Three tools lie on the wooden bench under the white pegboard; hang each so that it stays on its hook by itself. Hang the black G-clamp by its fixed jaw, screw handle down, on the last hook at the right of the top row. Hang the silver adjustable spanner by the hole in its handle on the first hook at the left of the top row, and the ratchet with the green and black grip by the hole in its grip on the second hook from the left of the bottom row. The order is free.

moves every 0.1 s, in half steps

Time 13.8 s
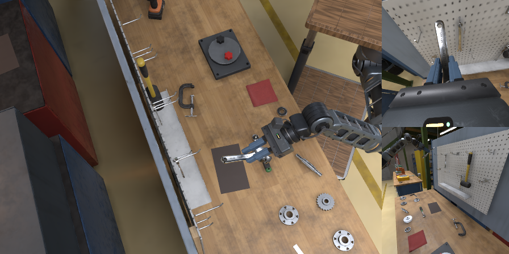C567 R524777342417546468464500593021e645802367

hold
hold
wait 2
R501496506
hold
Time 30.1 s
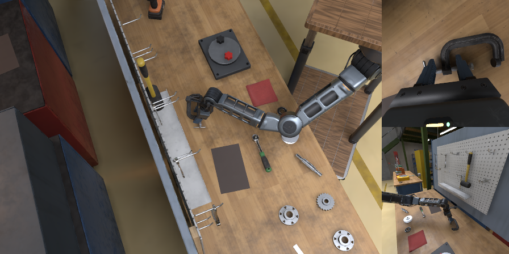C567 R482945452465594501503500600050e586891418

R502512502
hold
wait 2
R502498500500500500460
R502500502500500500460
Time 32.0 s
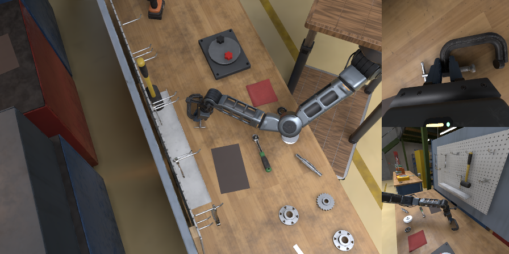C567 R482947452465593501503500600022e586892418

hold
R502494502
hold
R502492502
R502484502
R502470502
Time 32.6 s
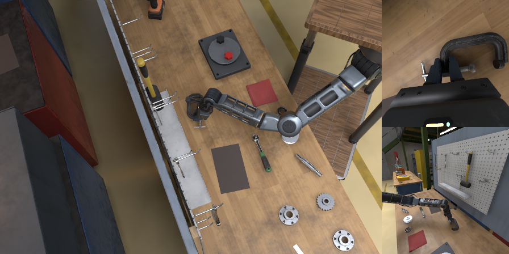C567 R482946453465594501503500600022e586891418

R502446502501496504500
R502420502503490506500
R501398506506478511500
R501386508509466517500e499490492
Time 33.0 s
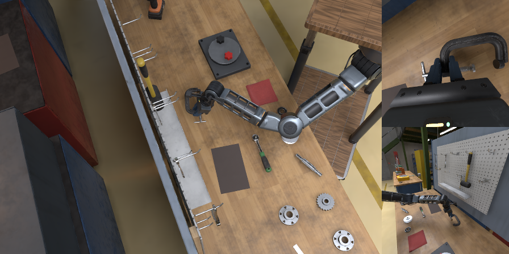C567 R482929453459591498492498600022e585888415

R502380514510458523500
R501376518512456524500
R500374522514456526500e486478500
R500374524515456528500e478458491
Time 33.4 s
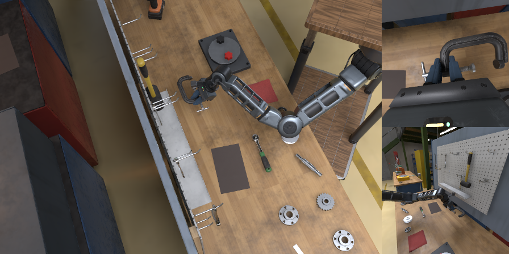C567 R481904457446583490461486591022e584885415

R502374526517456530500e474430476
R502374526519458531500e471404470
R500374526521460531500e472400476
R501376528521462531500e471394486
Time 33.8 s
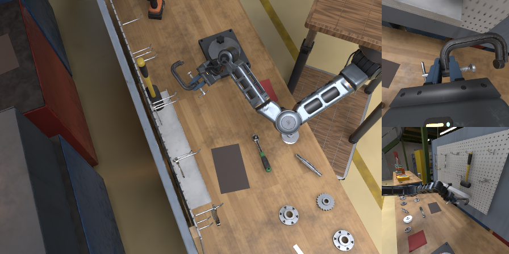C567 R481879462433572481441465573022e578867411

R501376528524464533500e475398494
R499372529524464537500e478390500
R499374531526466536500e479390509
R497372531526468536500
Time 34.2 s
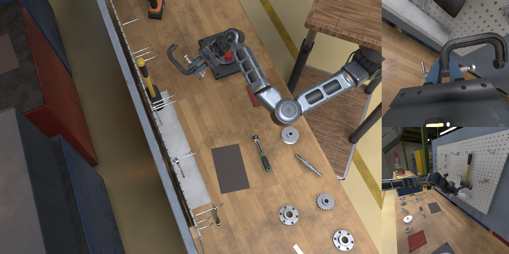C567 R480853468423558472437439548022e573845411

R495374529527470538500
R491376530529472540500
R489374530529474540500e489410530
R484374529529476540500e491404532
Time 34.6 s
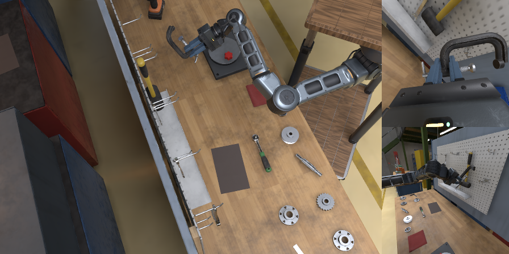C567 R477828473416541465450416522022e569832418

R474378527529478540500
R465398524529482538500
R468420517521486531500
R478448512511492520500
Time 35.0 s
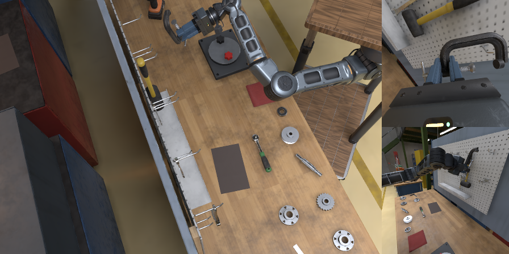C567 R469810477412528461470405500022e566823428

R489474506506496511500
R498486502
hold
hold
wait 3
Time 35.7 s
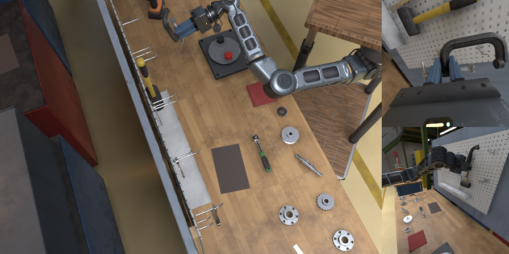C567 R468808478412526460472404498022e565823430

R504494501498498502500
R506494501
hold
hold
hold
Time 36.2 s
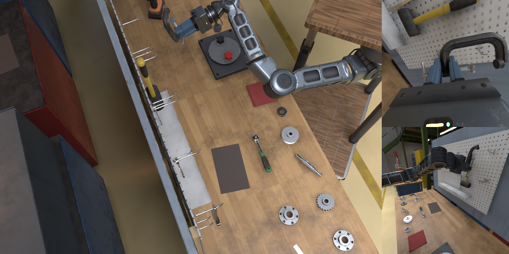C567 R468808478412526459473404498022e565823430

R489490506
R476486512
R462482518
R455482522
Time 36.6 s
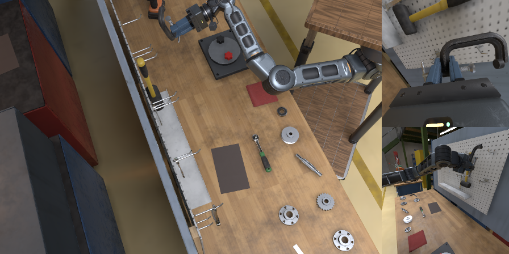C567 R463807479412526459472404498022e564822435

R451480524e496466547
R453480522e498462547
R456480513e496474547
R454488505e495486545
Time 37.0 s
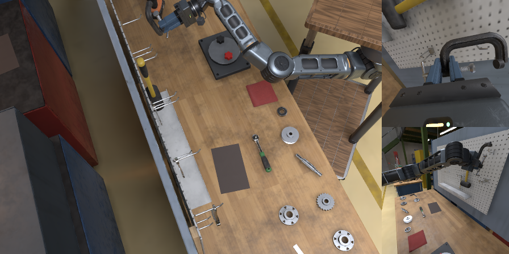C567 R452804483413526459472404498022e563816446

R455492495e500484535
R456492489e501482530
R459494484
R461500486499500504500
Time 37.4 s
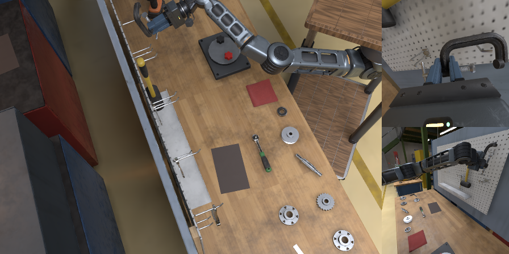C567 R442804481412526459473404498022e562813453

R466508491498500511500
R471510495499500516500e498512511
R473514496499500518500e497510509
R475512496499500518500e498512511
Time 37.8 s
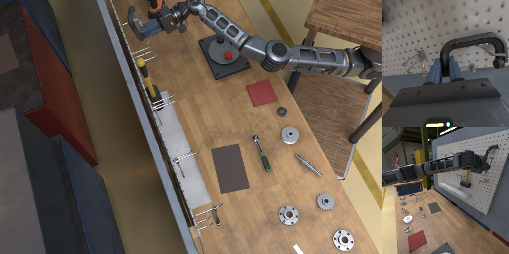C567 R434807479411517459481402499022e562815457

R483514497498502512500
R491512497499502508500
R498510498
R502508502
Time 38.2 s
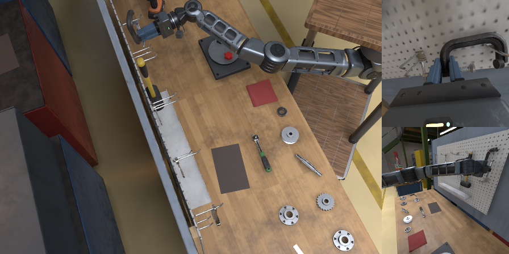C567 R431811478409511460488401499022e561818457

R504506501
hold
hold
R505506503502498498524
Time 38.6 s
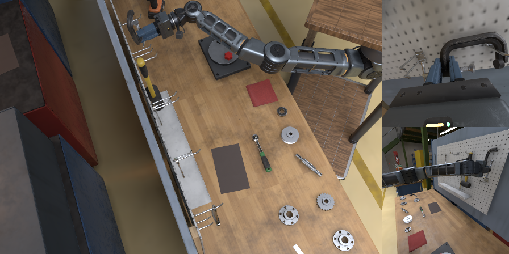C567 R431811478409510460489401500022e561818457

hold
hold
hold
hold
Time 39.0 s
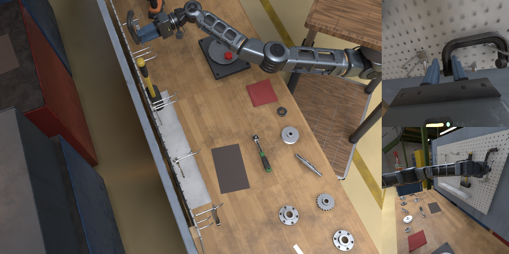C567 R431812478410511459488401499036e561819458

hold
hold
hold
hold
hold
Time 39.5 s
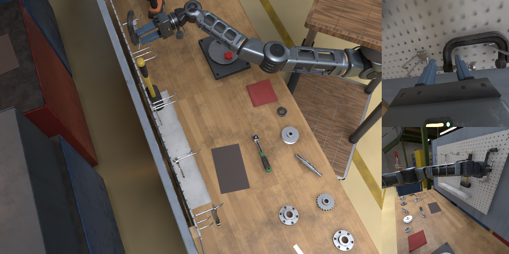C567 R431812478410512459487401499046e561819457

R513496506500500500510
R528496510
R549494516
R566496522
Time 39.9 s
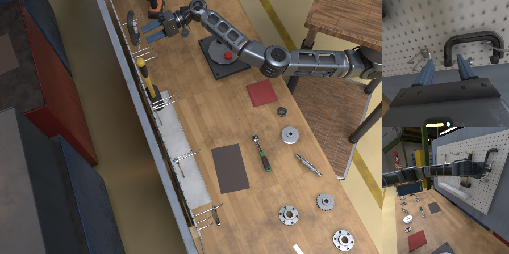C567 R438812480410512459487401499056e561818452

R578504520500500498500
R584514508499498492500
R591530487500494486500
R596544468501492480500e515496431
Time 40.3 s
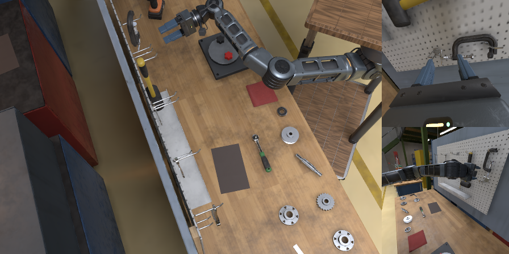C567 R455817481412518457481402499056e563818439

R595556452502490473500
R592562442501490471500
R587568437501490471500
R586568433501490471500
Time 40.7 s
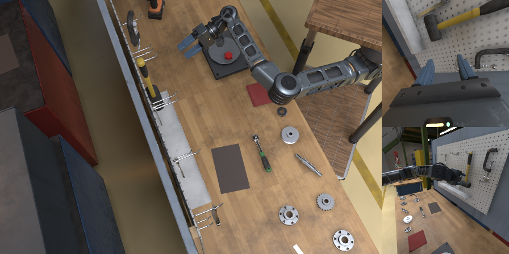C567 R474831469420535452462408496056e568820423

R584568433503492471500e527518431
R584572431503492471500
R582572430503492471500
R582572430503492471500
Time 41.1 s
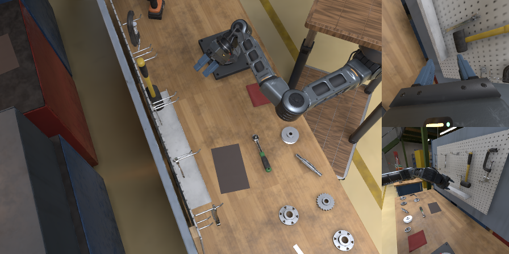C567 R492846455431551449445417491056e575825409

R582572430503492471500
R580572430503492471500
R578572430503492471500e545534438
R580574430503492471500e549530439
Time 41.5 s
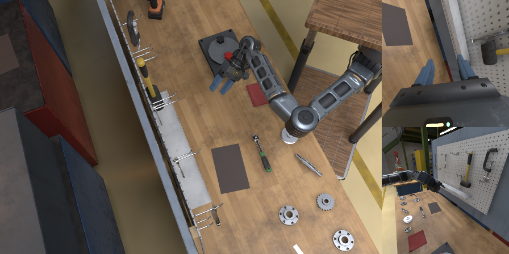C567 R508861440445565448430430486056e583832395

R580574430503494471500e551536443
R578574430503494471500e555540442
R576572433505494471500e558524446
R576572433505494471500e564504445
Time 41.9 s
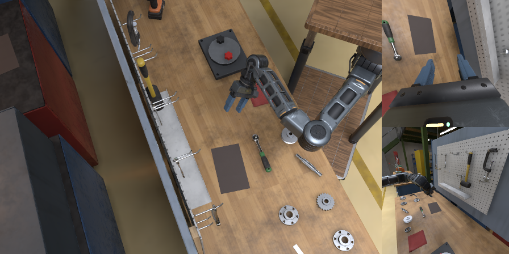C567 R525877426462577449418446481056e595839383

R576572433506496473500e565506451
R576576433506496473500
R574578435508496472500e566524459
R574574435508494472500e563496463
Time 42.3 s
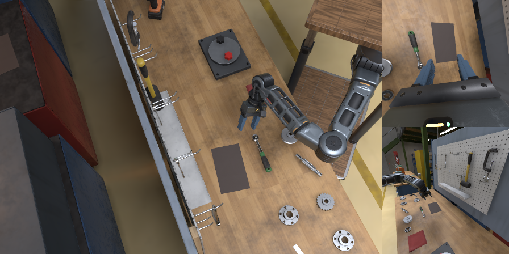C567 R540894412479585452410464476056e610842373

R572574435506496473500e563496465
R570576436508496472500
R567582440508496472500
R564586445508496472500
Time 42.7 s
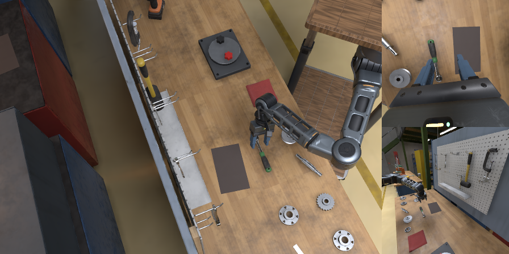C567 R555911398498590456405484472056e623845367

R557588452508496474500
R546588460507496479500
R532584472506498485500
R518574487503500491500
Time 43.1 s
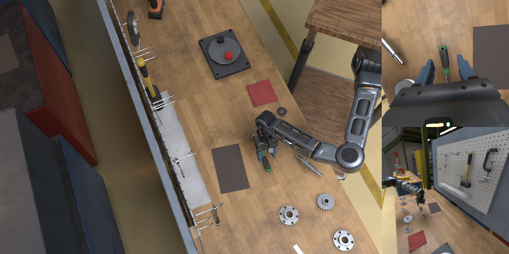C567 R564930391511591461405499470056e630854366

R508552497501500496500
R502528500
R500512502
hold
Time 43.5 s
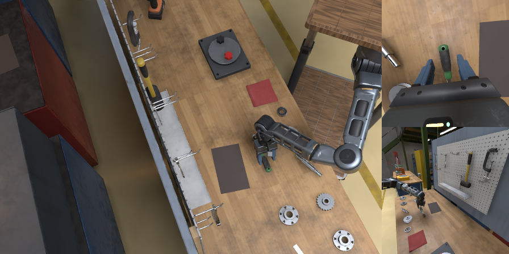C567 R565937391513591462405500470056e630858366

R500498502
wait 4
R498496502
hold
hold
R500498500
hold
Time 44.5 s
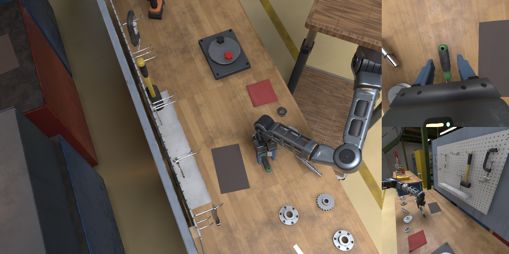C567 R564937391512591461405500470056e630858367

hold
R504502497
R507508493
R510520488
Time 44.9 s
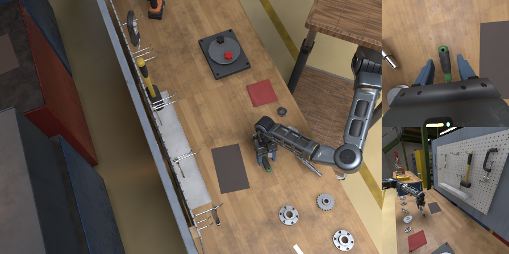C567 R565938389512591461405500470056e630859366

R508532489500498500500
R507536493
R504534499
R502522502
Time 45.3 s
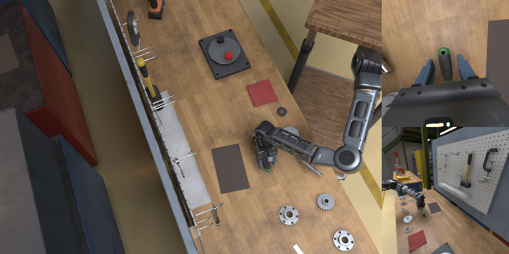C567 R566946388513591462405500469056e632863367

R500512502
hold
hold
R500498502
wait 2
R500498502498500500460
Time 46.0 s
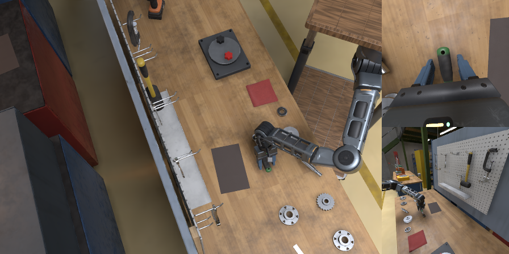C567 R566947388513591462405500469056e631864367

R500498502498500500460
R500498502500500502460
hold
R500498500500500502460
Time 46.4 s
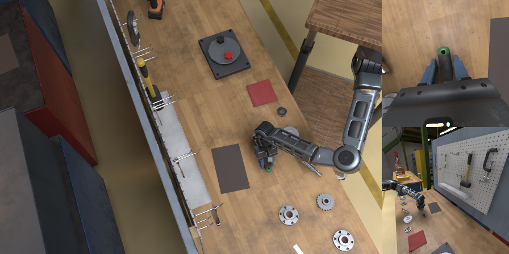C567 R566947388513591462405500469034e631864367

R500498500498500500461
hold
hold
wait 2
R500488502
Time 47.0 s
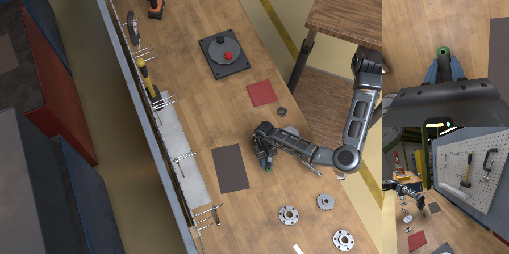C567 R566947388513591461405500469029e631864367

R500474502
R498448500500504502500
R496426499503508504500
R491404493503518504500
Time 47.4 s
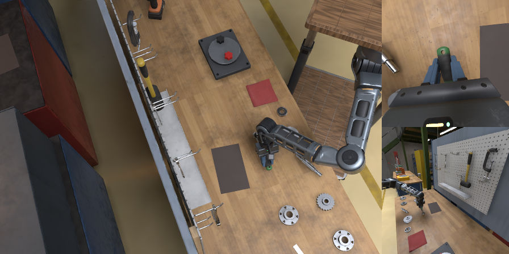C567 R565936387510591461404499473029e632858366

R484390488501528506500
R475384482501536508500
R468384475500540510500
R463382470498542511500
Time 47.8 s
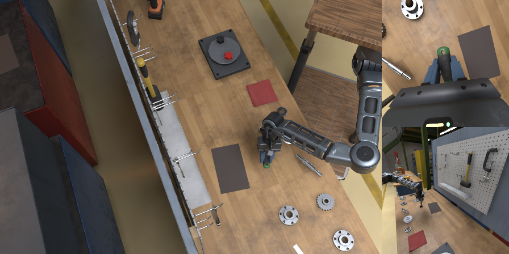C567 R559912382493591460400493500029e638842362

R458382468496542511500e535418492
R456384467493540509500
R456386465493540509500
R453388463491540510500
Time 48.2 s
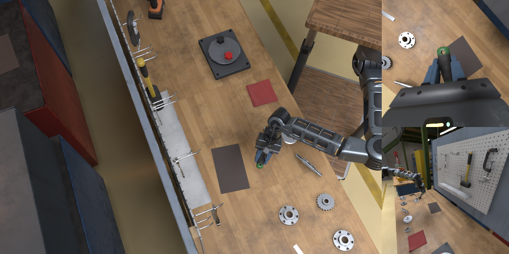C567 R550889374475588460405487530029e645826361

R454386465490540512500
R452388465487540510500
R449388464487540510500
R447388464486538510500
